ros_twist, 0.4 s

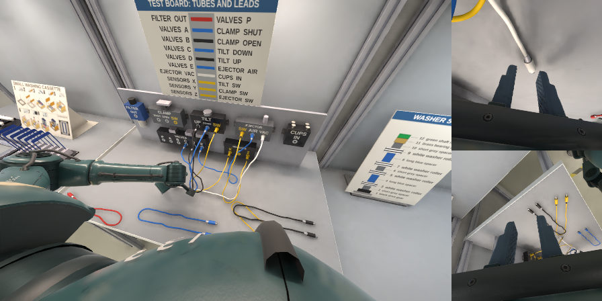R 261 -437 281, 19 34 -92, -88 47 -1, 28. L 395 351 34, 27 51 -82, -89 46 -1, 28. Base. Head 15 45. Camera 108 21 590, 68 18 -71, 26 -97 0

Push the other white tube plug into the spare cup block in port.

right_twist: {linear: {x: 0.000, y: 0.000, z: 0.000}, angular: {x: 0.00, y: 0.00, z: 0.00}}
right_gripper: {position: 0.028}
left_twist: {linear: {x: -0.003, y: 0.000, z: -0.043}, angular: {x: 0.00, y: 0.00, z: 0.00}}
left_gripper: {position: 0.000}
cmd_vel: {linear: {x: 0.000, y: 0.000}, angular: {z: 0.000}}
head: {pan: 0.00, tilt: 0.00}
